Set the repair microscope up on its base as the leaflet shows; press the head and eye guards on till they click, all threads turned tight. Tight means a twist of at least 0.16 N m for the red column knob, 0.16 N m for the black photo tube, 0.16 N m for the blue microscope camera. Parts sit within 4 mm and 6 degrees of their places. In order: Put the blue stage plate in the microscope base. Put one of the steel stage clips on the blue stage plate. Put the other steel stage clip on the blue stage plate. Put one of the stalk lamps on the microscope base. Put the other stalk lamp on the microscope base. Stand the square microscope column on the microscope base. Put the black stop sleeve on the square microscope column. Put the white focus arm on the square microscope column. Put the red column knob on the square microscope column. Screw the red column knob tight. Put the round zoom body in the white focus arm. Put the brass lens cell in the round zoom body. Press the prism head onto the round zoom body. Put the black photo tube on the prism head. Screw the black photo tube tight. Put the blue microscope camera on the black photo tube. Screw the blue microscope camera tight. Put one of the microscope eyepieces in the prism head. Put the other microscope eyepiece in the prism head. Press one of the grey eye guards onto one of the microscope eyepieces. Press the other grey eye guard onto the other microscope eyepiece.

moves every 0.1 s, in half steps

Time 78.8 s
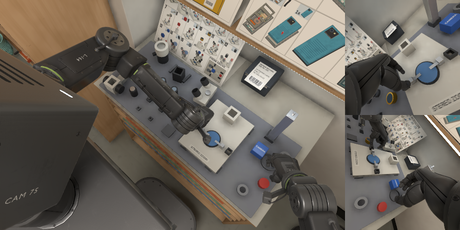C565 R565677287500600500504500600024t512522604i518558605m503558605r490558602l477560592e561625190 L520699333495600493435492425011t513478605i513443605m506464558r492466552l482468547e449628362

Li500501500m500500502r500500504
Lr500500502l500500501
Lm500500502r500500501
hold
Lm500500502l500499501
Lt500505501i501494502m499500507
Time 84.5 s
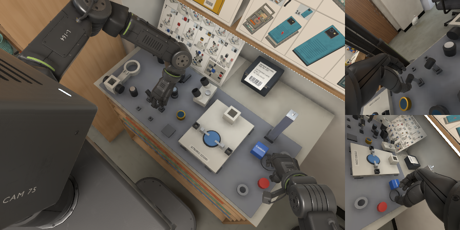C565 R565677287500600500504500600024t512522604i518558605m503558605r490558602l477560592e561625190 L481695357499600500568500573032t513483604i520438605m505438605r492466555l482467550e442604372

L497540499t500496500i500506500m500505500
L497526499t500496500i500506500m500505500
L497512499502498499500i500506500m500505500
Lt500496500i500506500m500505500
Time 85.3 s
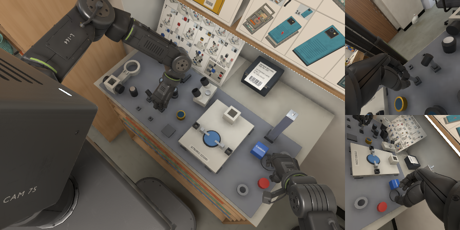C565 R565677287500600500504500600024t512522604i518558605m503558605r490558602l477560592e561625190 L480699358500600501567500574015t513477605i520450606m505449606r492466555l482467550e443608371

Lt500496499i500503499m500501499
Lt501489497i499504498m500503498r500500499l501500499
Lt502482495i499505497m500504497r500500497l501500498
Li498506497m500506497
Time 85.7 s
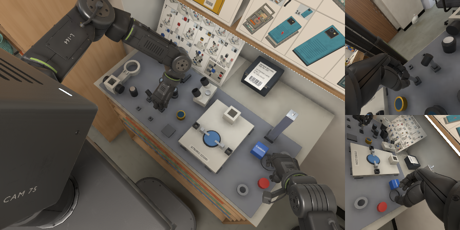C565 R565677287500600500504500600024t512522604i518558605m503558605r490558602l477560592e561625190 L481700358500600501567500574012t513475604i520451605m505449605r492466554l482467548e443608371

Li498508497m500507497l501500498
Lr500500498l500500498
Lr500500498
L497496499r500500498l500500498
L497488499
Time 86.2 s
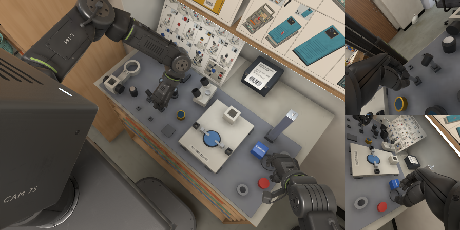C565 R565677287500600500504500600024t512522604i518558605m503558605r490558602l477560592e561625190 L480699358500600501567500574012t513475604i520451605m505449605r492467551l482467546e443607371

L497478499t501485495r500500498l500499498
L497470499
L502466492502488499500e485474507
L509462480507464493500r500499498l500499499e476470510
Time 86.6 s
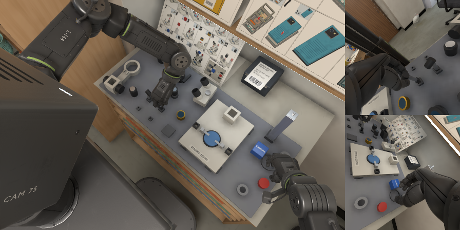C565 R565677287500600500504500600024t512522604i518558605m503558605r490558602l477560592e561625190 L481694357500600502564499576012t513475604i520451605m505449605r492467549l482466544e442605372

L520462467513442490500e465466512
L528468454515428491500e466474509
L536476448516424492500e478478506
L542482446517420494500t501486496r499499499l500499499e483490503
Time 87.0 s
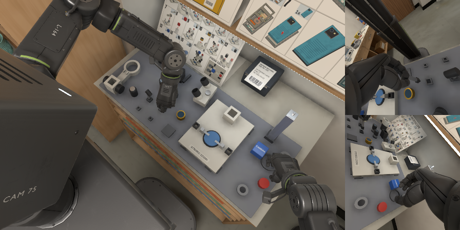C565 R565677287500600500504500600024t512522604i518558605m503558605r490558602l477560592e561625190 L486690350503599512529487595011t513474604i520451605m506449605r492466548l482465543e436599374

L548486447516420495500e494496501
L551488450515418498500e504496500
L553490453513418499500e524488497
L557492456513418499500e526496496
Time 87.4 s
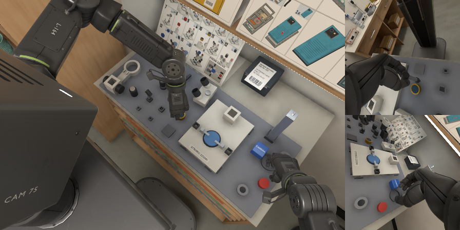C565 R565677287500600500504500600024t512522604i518558605m503558605r490558602l477560592e561625190 L495688342495597522483478596012t513475604i520451605m506449605r491465547l482464543e437598374

L560492456512420500500
L560492456508418502500
L561492458506418501500
L562494460503418501500
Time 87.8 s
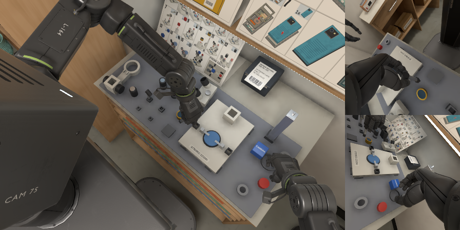C565 R565677287500600500504500600024t512522604i518558605m503558605r490558602l477560592e561625190 L505687335482596522441472576012t513475604i520451605m506449605r491465547l482464543e445596372

L562494460502418499500
L561494462501418497500
L560494463499418494500
L560494463498418492500
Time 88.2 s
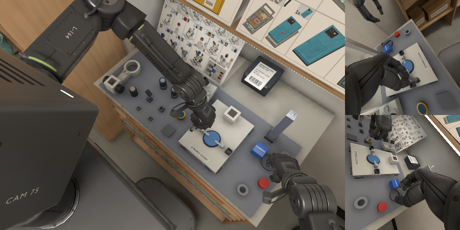C565 R565677287500600500504500600024t512522604i518558605m503558605r490558602l477560592e561625190 L515686329475596512413472540012t513475604i520451605m506449605r491465547l482464543e453597370

L558496464498418489500
L559496466500418488500e534546479
L559496466501418486500e538548474
L558496464502418485500e544550468
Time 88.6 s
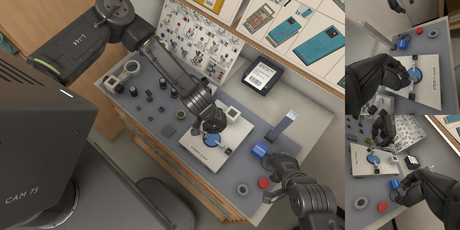C565 R565677287500600500504500600024t512522604i518558605m503558605r490558602l477560592e561625190 L525685323478597500403478496012t513475604i520451605m506449605r491465547l482464543e458604366

L558496464503418482500e550548463
L557498463507418481500e562540452
L557500463509418480500e568542442
L554504462510420482500e579532430
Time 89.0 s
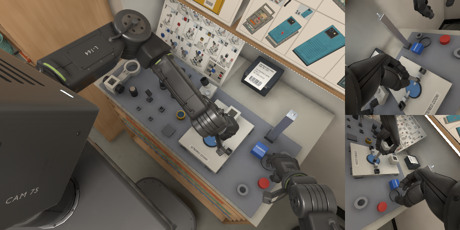C565 R565677287500600500504500600024t512522604i518558605m503558605r490558602l477560592e561625190 L535685316489599495414487451012t513475604i520451605m506449605r491465547l482464543e467611359

L546510467511430484500e578516429
L532518476509448488500e567502438
L519520486507466493500e547496455
hold
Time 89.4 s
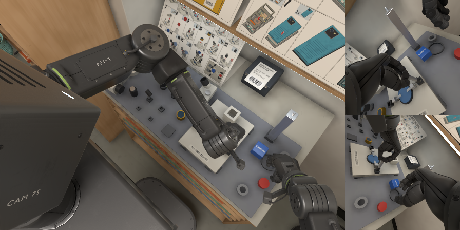C565 R565677287500600500504500600024t512522604i518558605m503558605r490558602l477560592e561625190 L541689312496600497432495427012t513475604i520451605m506449605r491465547l482464543e478613349

hold
L497500499
hold
hold
hold
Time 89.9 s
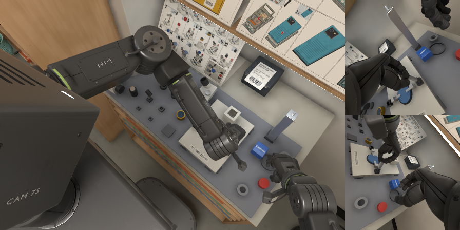C565 R565677287500600500504500600024t512522604i518558605m503558605r490558602l477560592e561625190 L541689312496600497433495426012t513475604i520451605m506449605r491465547l482464543e480613347

hold
hold
L497500499506498501500
L496502498508494502500
L498506497508494502500i499507498r500499500
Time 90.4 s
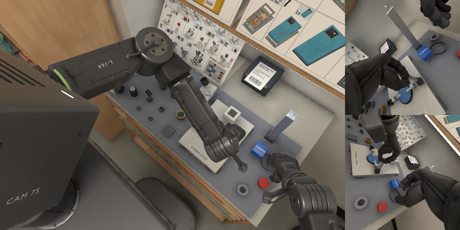C565 R565677287500600500504500600024t512522604i518558605m503558605r490558602l477560592e561625190 L541689312495600500434497425012t513475604i520451605m506449605r491465547l482464543e481613346

L498506497
L497506499
L497506502
L497506502
